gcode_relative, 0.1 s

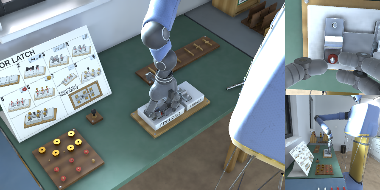R 469 -89 61, 0 1 -100, -34 -94 -1, 14, tips 0 -19 159, 15 18 160, -15 17 160. Base. Camera 48 766 1111, 36 -61 -71, -86 -52 1

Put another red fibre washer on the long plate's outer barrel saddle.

G91 G1 X0.0 Y0.7 Z8.8 A0.0 B0.0 C0.0 S16.1
M100 (thumb) 0.0 -1.2 -0.1
M100 (index) 0.0 1.8 0.0
M100 (middle) 0.0 2.7 0.1
